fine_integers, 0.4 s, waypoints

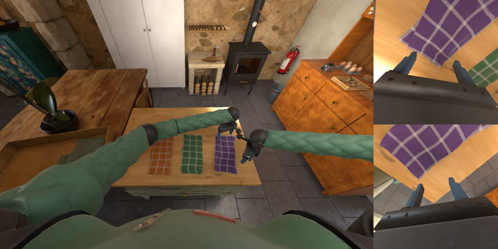R 481 -355 883, 0 0 -100, 83 -56 0, 62. L 671 -277 852, 1 0 -100, -32 95 0, 91. Base. Head 0 50. Camera 140 -8 1608, 64 0 -77, 0 -100 0
48091,-35469,88303,27772,14682,47,6235,67147,-27674,85238,-5026,30957,-46,9057,0,0,0,-15,8715

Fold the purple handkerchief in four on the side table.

50404,-35679,87859,26742,16630,195,6235,64792,-25888,86342,-9496,29953,-37,8257,1,-2,0,-20,8717
